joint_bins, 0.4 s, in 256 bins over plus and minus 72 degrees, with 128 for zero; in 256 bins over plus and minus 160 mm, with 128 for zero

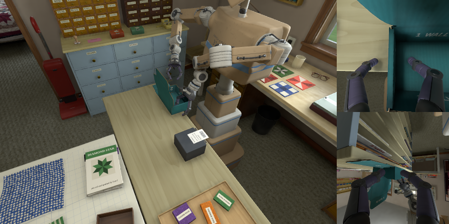R joints 54 76 -106 125 4 1 -42, 307 -194 34, 40 77 -50, -89 46 -1, 35, tips 0 -26 146, 0 25 147. L joints 97 -5 -123 105 -70 -31 -66, 416 96 19, 54 6 -84, 5 -100 -4, 69, tips 0 43 145, 0 -43 146. Torso joints 547. Base. Camera 823 787 781, -31 -64 -70, -90 43 0

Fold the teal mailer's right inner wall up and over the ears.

128 128 128 128 128 128 129 71 128 128 128 128 128 128 128 127 128 127 128 129 128 141 128 128 128 128 128 128 128 128 128 128
